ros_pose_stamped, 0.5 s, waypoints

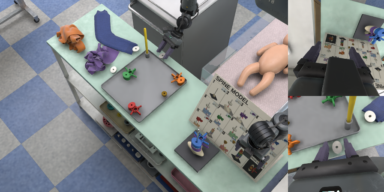R 157 -538 27, 70 -9 -71, -13 -99 0, 49. L 387 182 236, 0 0 -100, 0 -100 0, 94. Base. Camera 949 312 1504, -31 -42 -85, -73 68 -7
right_pose: {position: {x: 0.1573, y: -0.5381, z: 0.0273}, orientation: {x: 0.922, y: -0.061, z: 0.383, w: 0.023}}
right_gripper: {position: 0.0487}
left_pose: {position: {x: 0.3875, y: 0.1821, z: 0.2363}, orientation: {x: -1.000, y: 0.000, z: 0.000, w: 0.000}}
left_gripper: {position: 0.0940}
base: {forward: 0.0000, left: 0.0000, turn_left: 0.000}

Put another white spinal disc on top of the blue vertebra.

right_pose: {position: {x: 0.1573, y: -0.5381, z: 0.0193}, orientation: {x: 0.922, y: -0.061, z: 0.382, w: 0.025}}
right_gripper: {position: 0.0207}
left_pose: {position: {x: 0.3875, y: 0.1819, z: 0.2360}, orientation: {x: -1.000, y: 0.000, z: 0.001, w: 0.001}}
base: {forward: -0.0001, left: -0.0001, turn_left: 0.000}
